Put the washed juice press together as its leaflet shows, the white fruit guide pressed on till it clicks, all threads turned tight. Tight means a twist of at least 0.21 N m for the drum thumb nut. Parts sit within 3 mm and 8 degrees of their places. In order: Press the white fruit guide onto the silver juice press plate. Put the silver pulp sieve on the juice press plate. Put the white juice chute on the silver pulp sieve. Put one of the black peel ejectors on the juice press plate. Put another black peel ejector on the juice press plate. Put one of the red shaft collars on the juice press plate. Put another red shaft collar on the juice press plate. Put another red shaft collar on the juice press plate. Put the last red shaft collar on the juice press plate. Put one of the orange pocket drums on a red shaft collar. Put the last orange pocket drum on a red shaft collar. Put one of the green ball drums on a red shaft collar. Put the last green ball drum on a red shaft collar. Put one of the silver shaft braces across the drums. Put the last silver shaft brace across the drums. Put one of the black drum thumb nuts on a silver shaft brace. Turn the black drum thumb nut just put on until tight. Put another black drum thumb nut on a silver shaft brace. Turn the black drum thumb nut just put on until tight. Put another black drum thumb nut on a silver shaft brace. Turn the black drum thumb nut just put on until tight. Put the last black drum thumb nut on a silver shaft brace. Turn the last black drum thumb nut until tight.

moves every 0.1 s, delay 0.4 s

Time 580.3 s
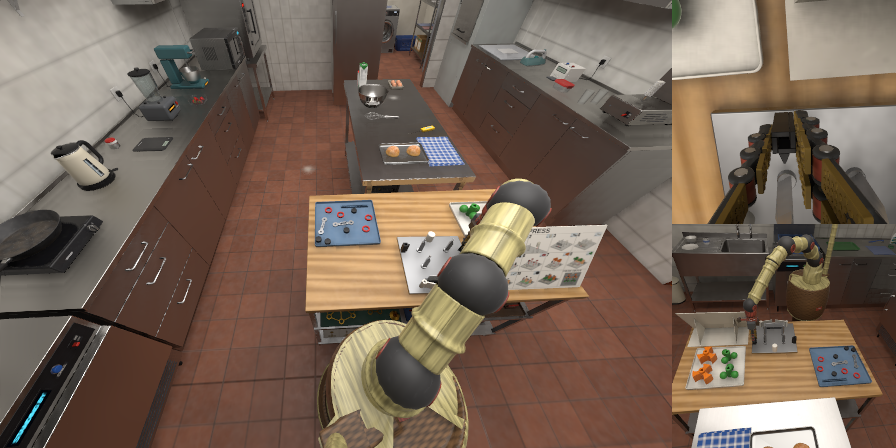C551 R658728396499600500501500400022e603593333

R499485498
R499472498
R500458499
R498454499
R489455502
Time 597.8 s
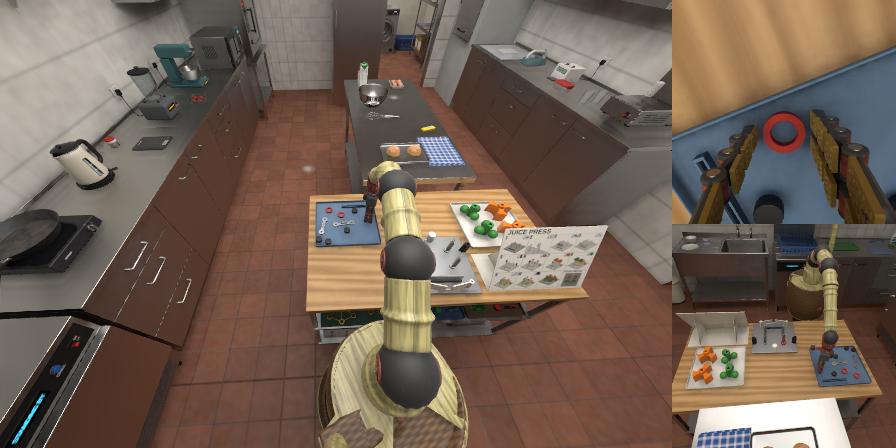C552 R549740451500600499471499404053e546610364

R499498499500500500490
R500492498500500500490
R500481498
R500470498
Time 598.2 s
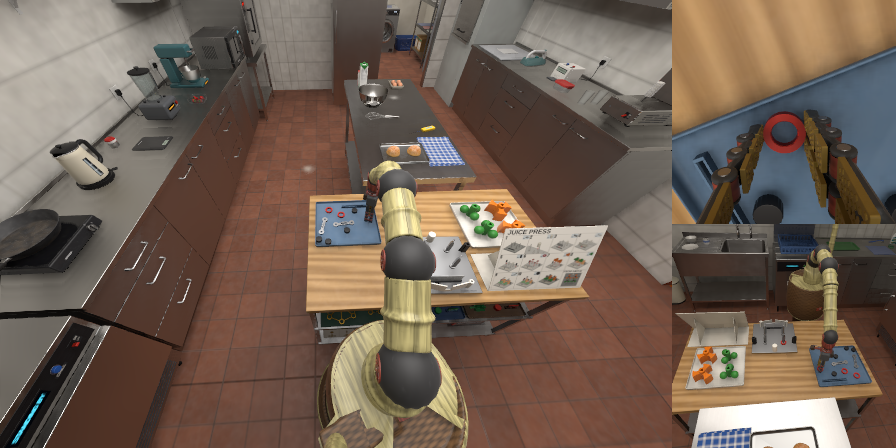C552 R550740451500600500471499404040e546609364

R500465498
R500465497
R501465497
R506467490
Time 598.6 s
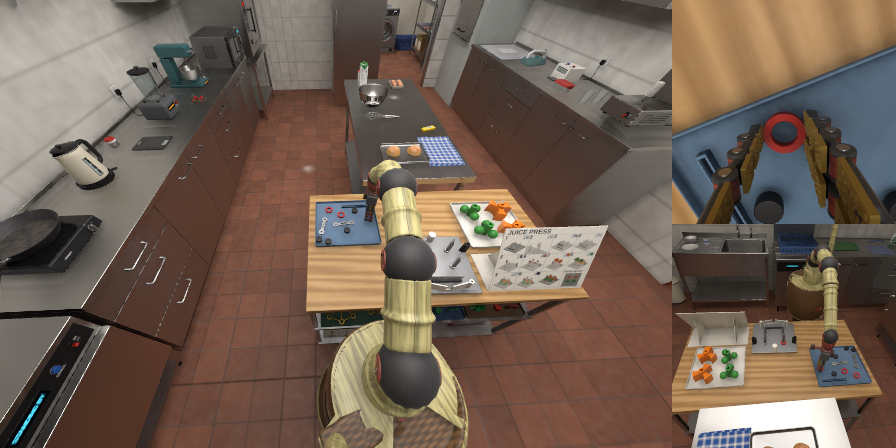C552 R550737450500600500471500404040e546607363

R514471479
R521475470500501500500
R526480462
R529484458499501500500
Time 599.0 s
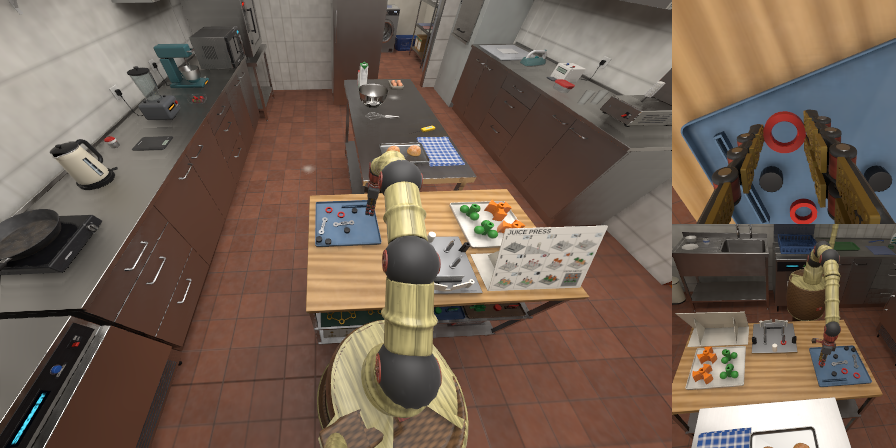C552 R550724451500600500471500404040e546598360

R532488455
R533489454
R533490454
R533489453499501499500
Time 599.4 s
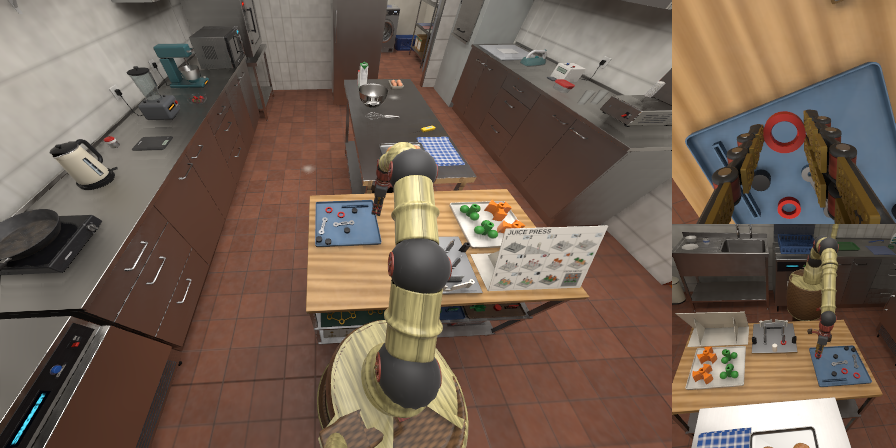C552 R557714440500600501471500404040e550585352

R533489453
R533489453
R533489453
R533489453499501500500
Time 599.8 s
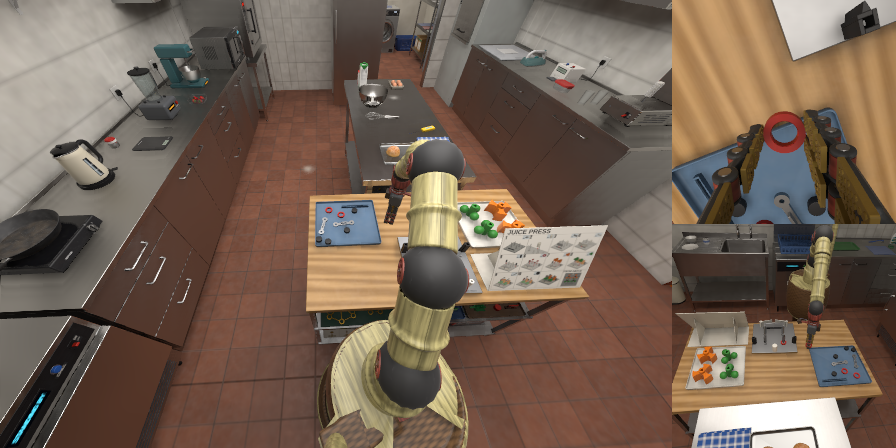C552 R570711423499600500470500405040e556574342

R533489453
R533491453
R533492454
R531495457
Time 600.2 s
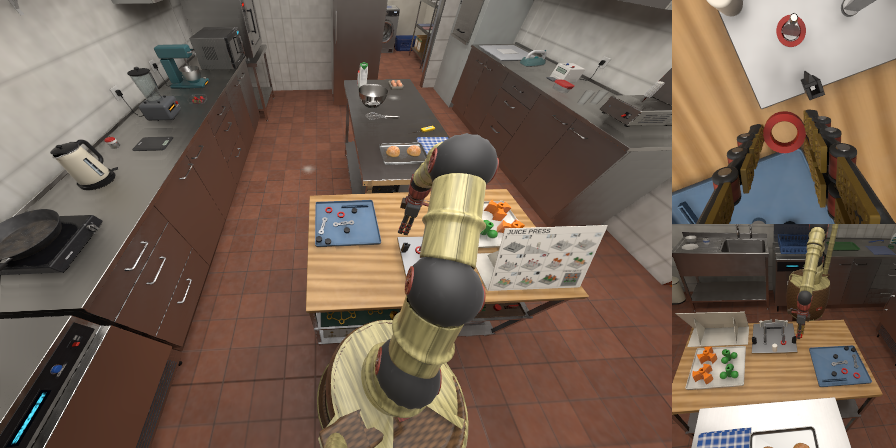C551 R583707405500600500469500405040e562565331

R527499461499501500500
R521504469
R514509480
R507509491
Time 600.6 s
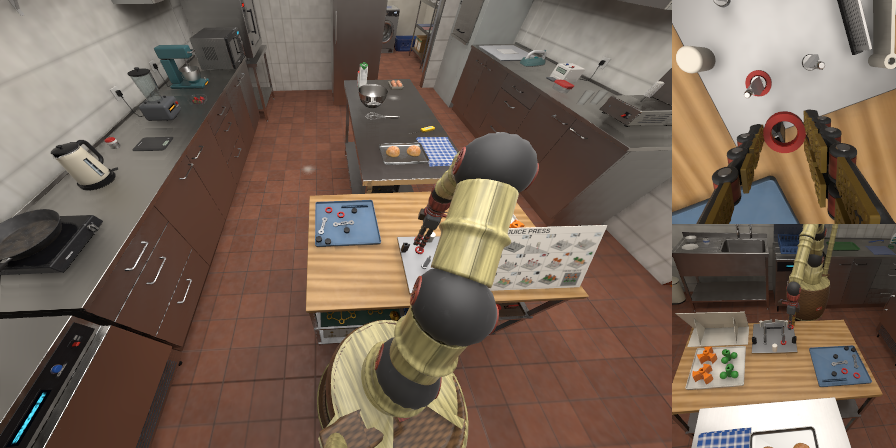C551 R596704387499600500468500405040e567558320

R502505496
hold
R499498498
hold
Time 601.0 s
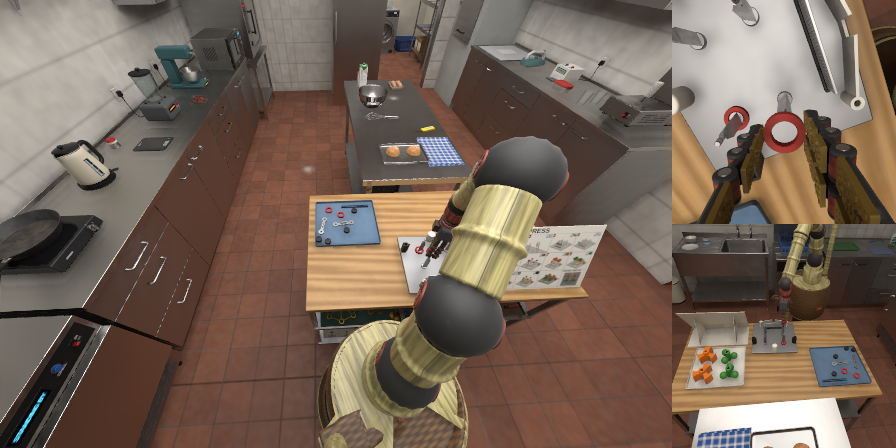C551 R605705375498600500468499405040e571557315

R499499499
R500506500
R500513500
R500518500500500499500
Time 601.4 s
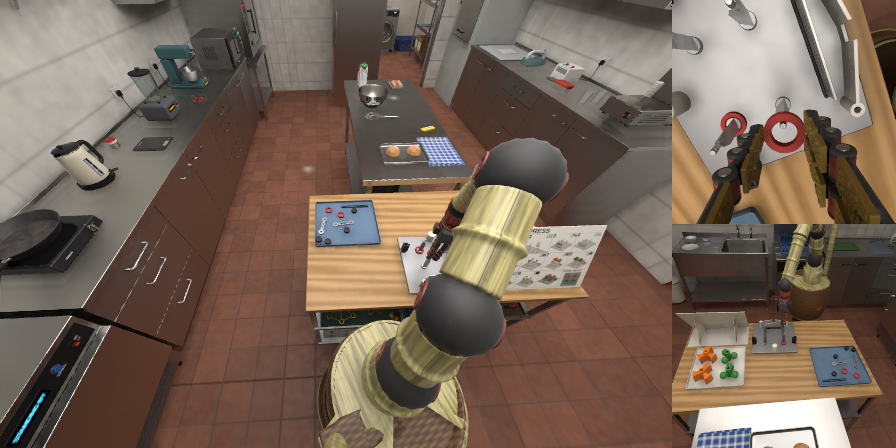C551 R606707374499600499468499405040e572557315

R500520500
R499525499
R499530498
R499533498
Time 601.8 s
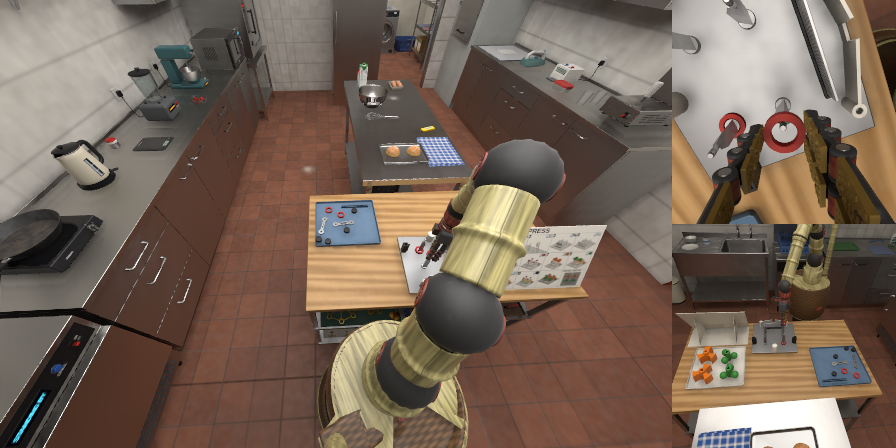C551 R606710374499600499468498405040e573559317

R500533498
R499527498
R499520498
R499513499
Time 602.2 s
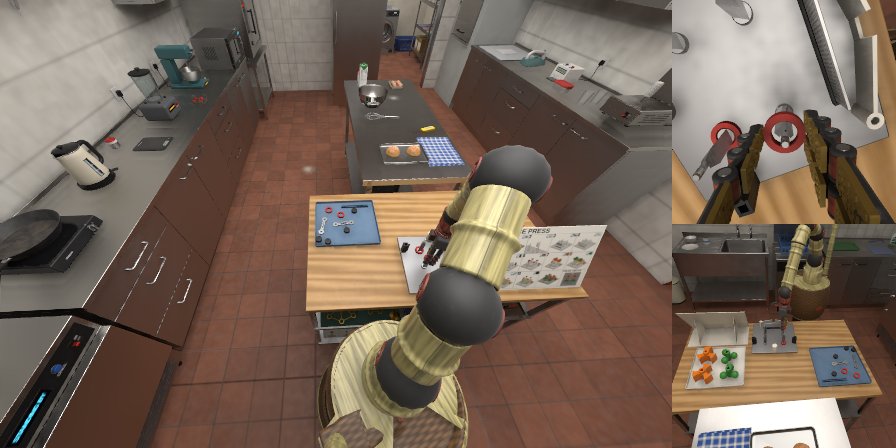C551 R606720374500600499468499405040e576565322

R500510499
R500505499
R500501499
hold
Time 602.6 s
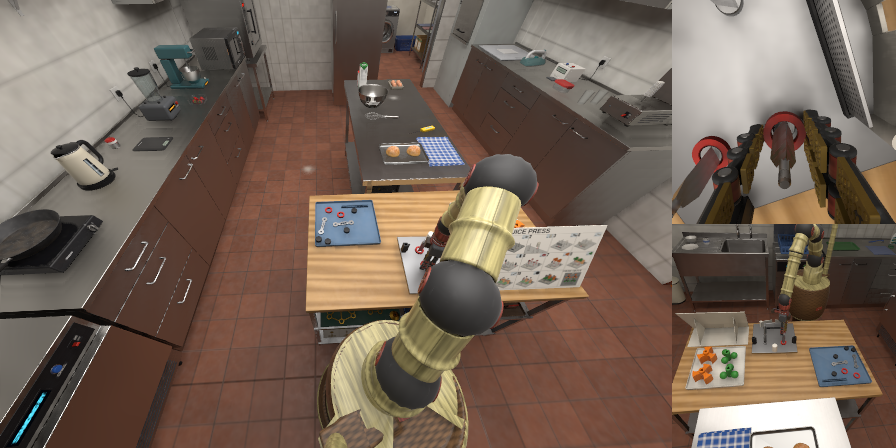C551 R606732374500600499468499405040e579573327

hold
R499498498500500500513
hold
hold
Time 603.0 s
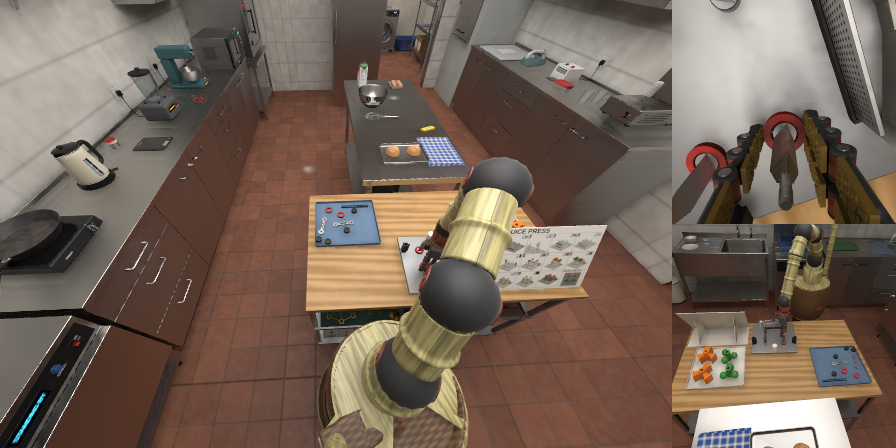C551 R606735374500600499468499405040e580575329

Re505500508
hold
hold
R500491499
R500478499
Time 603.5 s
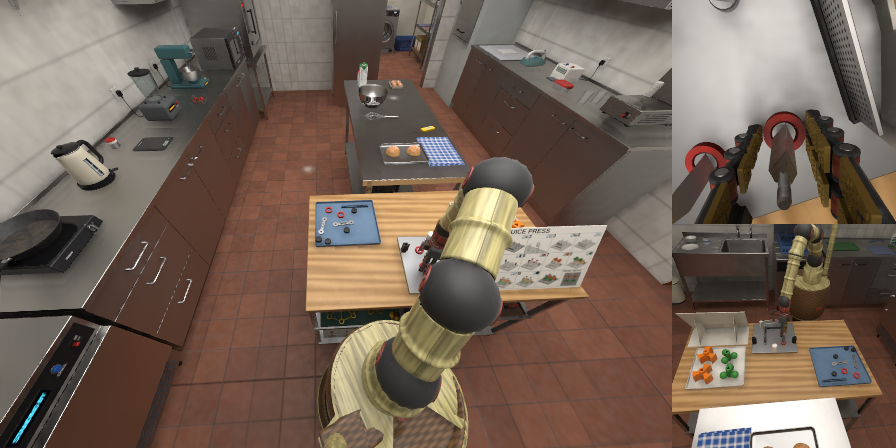C551 R606735374500600499468499405047e580575329

R500464499
R499456498
R499452499
R499451499
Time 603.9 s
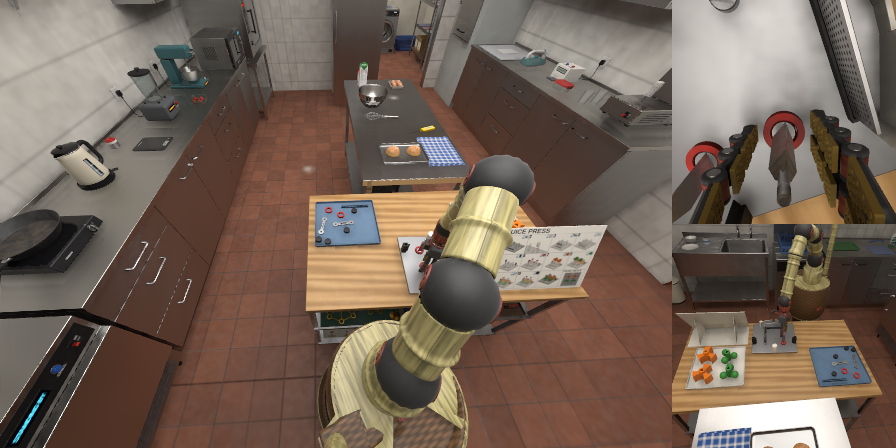C551 R606734374500600499468499405053e580574329

R493455505
R482464514499501501500
R470475525
R462485532500501500500
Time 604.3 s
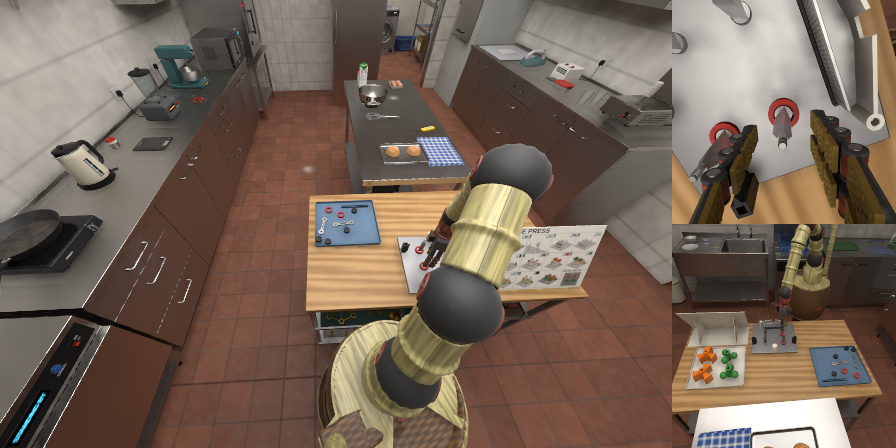C551 R606717374500600500468500405053e575564322

R457493535500502500500
R456497536
R456499536500502501500
R456499536
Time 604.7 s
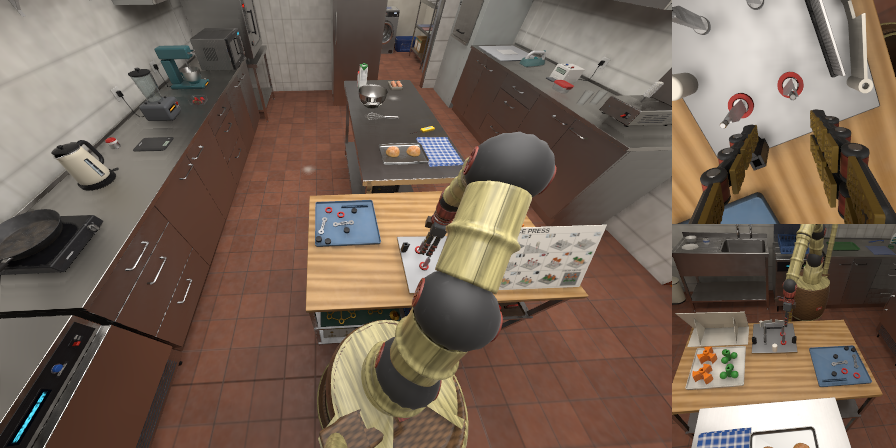C551 R598704381500600499467499406053e569557318

R456500536501502501500
R456500536
R456500537501502501500
R456499537501502501500
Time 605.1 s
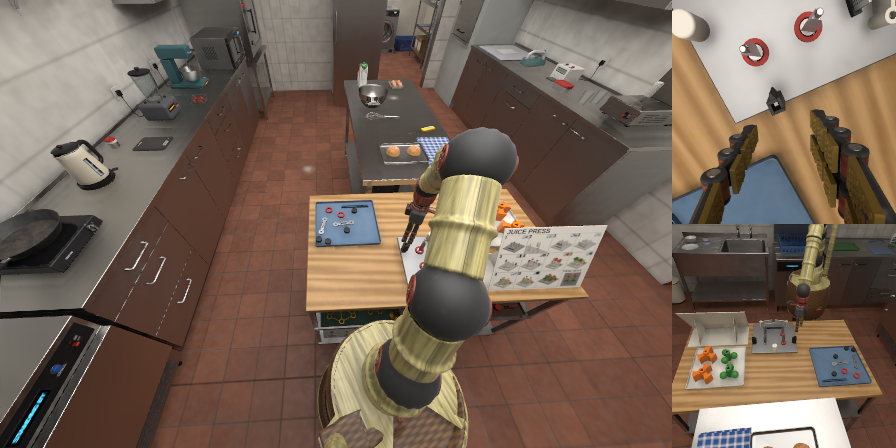C551 R581703396500600498464498407053e561559324

R456499537
R456499536501502500500
R455500536501502500500
R455500536
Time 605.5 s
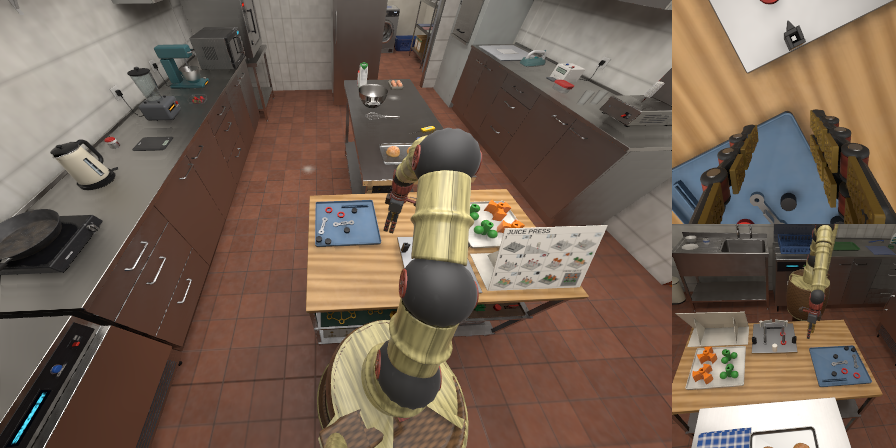C551 R564704411500600498462499408053e553563333

R456500536501502501500
R457499536
R457499536501502501500
R456500536502502500500
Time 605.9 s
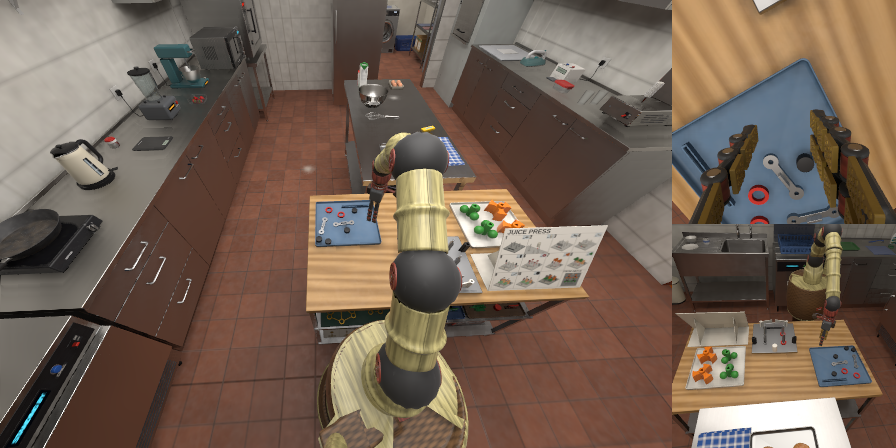C552 R546704426501600499459499409053e545570341

R457502535
R459505533501501500500
R465511528501501501500
R473520522501501501500
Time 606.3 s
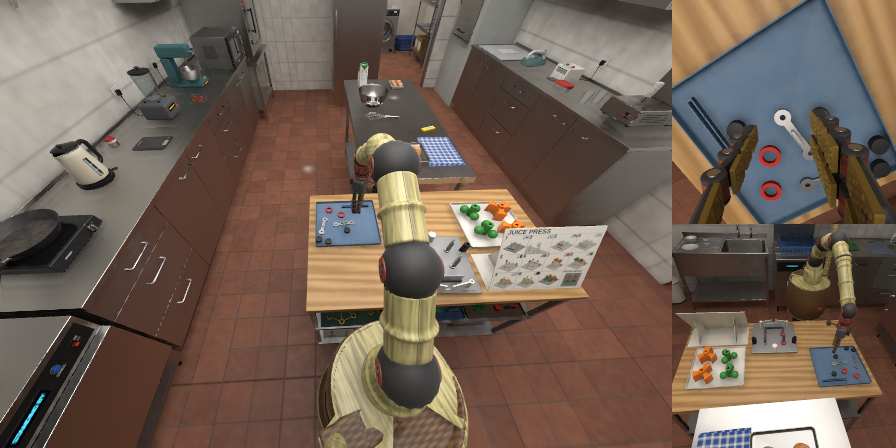C552 R529705440500600499457499410053e536579350

R483528514
R492533506
R498535500
R501536498
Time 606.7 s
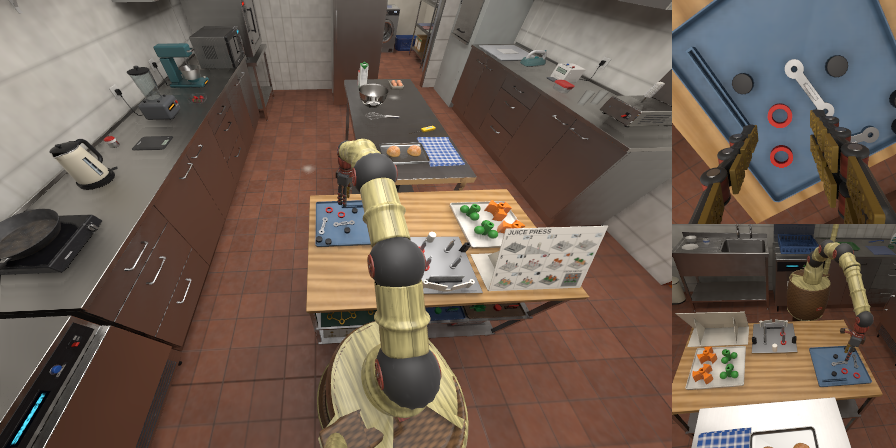C552 R514709453500600499455499410053e528592358

R501532498
R501526498
R500515499
R500505498
